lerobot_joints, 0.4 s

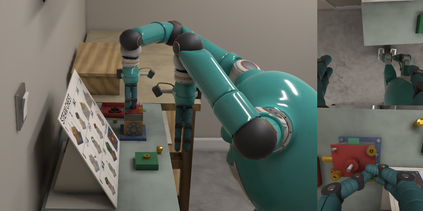R joints 133 63 -79 101 111 -95 -32, 488 -123 120, -1 -1 -100, -18 98 0, 0, tips 0 -5 141, 12 0 141, -12 14 147. L joints 142 106 -67 125 -48 113 -30, 314 309 221, 0 -1 -100, 0 -100 1, 126, tips 0 75 145, 12 -74 147, -12 -74 147. Torso joints 353. Camera 350 1574 792, 2 -93 -36, -100 -4 4
{"right_j1.pos": 132.9, "right_j2.pos": 63.4, "right_j3.pos": -79.4, "right_j4.pos": 101.4, "right_j5.pos": 111.3, "right_j6.pos": -95.1, "right_j7.pos": -32.0, "right_grip.pos": 0, "right_thumb_x.pos": 0.0, "right_thumb_y.pos": -5.0, "right_thumb_z.pos": 141.5, "right_index_x.pos": 11.5, "right_index_y.pos": 0.2, "right_index_z.pos": 140.6, "right_middle_x.pos": -11.5, "right_middle_y.pos": 13.7, "right_middle_z.pos": 147.4, "left_j1.pos": 142.5, "left_j2.pos": 106.0, "left_j3.pos": -67.2, "left_j4.pos": 125.1, "left_j5.pos": -48.5, "left_j6.pos": 113.3, "left_j7.pos": -29.7, "left_grip.pos": 100, "left_thumb_x.pos": 0.0, "left_thumb_y.pos": 75.1, "left_thumb_z.pos": 145.4, "left_index_x.pos": 11.5, "left_index_y.pos": -74.0, "left_index_z.pos": 146.6, "left_middle_x.pos": -11.5, "left_middle_y.pos": -74.0, "left_middle_z.pos": 146.6, "t1.pos": 352.7}

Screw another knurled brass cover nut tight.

{"right_j1.pos": 133.1, "right_j2.pos": 63.5, "right_j3.pos": -80.2, "right_j4.pos": 101.3, "right_j5.pos": 111.0, "right_j6.pos": -94.1, "right_j7.pos": -27.0, "right_grip.pos": 0, "right_thumb_x.pos": 0.0, "right_thumb_y.pos": -7.1, "right_thumb_z.pos": 142.3, "right_index_x.pos": 11.5, "right_index_y.pos": 2.6, "right_index_z.pos": 141.5, "right_middle_x.pos": -11.5, "right_middle_y.pos": 15.5, "right_middle_z.pos": 147.8, "left_j1.pos": 142.3, "left_j2.pos": 106.0, "left_j3.pos": -67.4, "left_j4.pos": 125.0, "left_j5.pos": -48.7, "left_j6.pos": 113.1, "left_j7.pos": -29.9, "left_grip.pos": 100, "left_thumb_x.pos": 0.0, "left_thumb_y.pos": 75.1, "left_thumb_z.pos": 145.4, "left_index_x.pos": 11.5, "left_index_y.pos": -74.0, "left_index_z.pos": 146.6, "left_middle_x.pos": -11.5, "left_middle_y.pos": -74.0, "left_middle_z.pos": 146.6, "t1.pos": 353.1}
